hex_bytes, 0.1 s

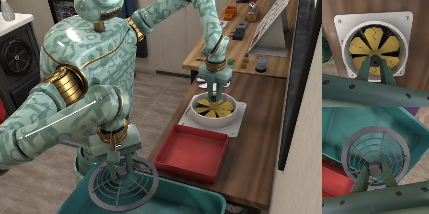R -137 562 512, 1 100 0, -93 0 -37, 31. L 157 628 920, 1 100 0, 79 -1 -62, 23. Base. Camera 714, -4 58 81, 100 7 0

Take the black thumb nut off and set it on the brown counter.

800800800800800800FFD85F80C7B58037F58CBFF3800800800
